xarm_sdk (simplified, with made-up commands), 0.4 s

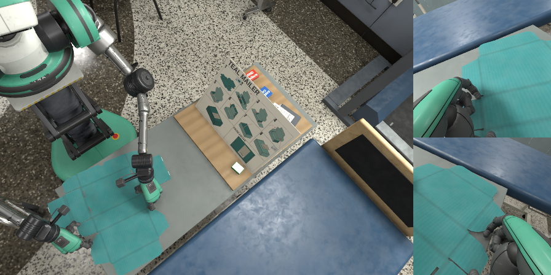R 581 -204 14, -14 31 -94, 99 1 -15, 42, tips 15 8 118, 15 85 119, 6 44 74, -10 40 67, -22 39 59. L 616 39 15, -14 -31 -94, -99 -1 15, 42, tips 15 -8 118, 15 -86 119, 6 -44 74, -10 -40 66, -22 -39 59. Base. Camera 828 30 1141, -22 32 -92, 64 76 12
right.set_servo_cartesian([580.7, -204.2, 14.2, -171.1, -18.0, 88.0])
right.set_gripper_position(369)
right.move_thumb(15.0, 7.8, 117.7)
right.move_index(14.9, 85.0, 118.9)
right.move_middle(6.0, 44.0, 74.2)
right.move_ring(-10.0, 39.9, 66.5)
right.move_little(-21.6, 38.8, 59.3)
left.set_servo_cartesian([616.0, 39.2, 14.7, 170.8, -18.0, -86.6])
left.set_gripper_position(373)
left.move_thumb(15.4, -8.1, 118.2)
left.move_index(15.2, -86.5, 119.0)
left.move_middle(6.0, -43.8, 74.3)
left.move_ring(-9.8, -40.0, 66.3)
left.move_little(-21.6, -38.7, 59.2)
base.move(0.0, 0.0, 0.0)

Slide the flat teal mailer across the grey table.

right.set_servo_cartesian([579.7, -206.0, 9.8, -170.2, -17.8, 87.6])
right.set_gripper_position(378)
right.move_thumb(15.4, 8.0, 118.1)
right.move_index(13.8, 86.9, 118.9)
right.move_middle(6.0, 44.0, 74.1)
right.move_ring(-10.1, 40.0, 66.7)
right.move_little(-21.4, 38.8, 59.1)
left.set_servo_cartesian([614.8, 37.7, 11.0, 170.1, -18.0, -86.6])
left.set_gripper_position(371)
left.move_thumb(14.6, -7.6, 117.5)
left.move_index(14.8, -85.0, 119.1)
left.move_middle(6.0, -44.2, 74.1)
left.move_ring(-9.9, -40.1, 66.6)
left.move_little(-21.4, -38.7, 59.1)
base.move(-14.5, -19.7, 2.8)
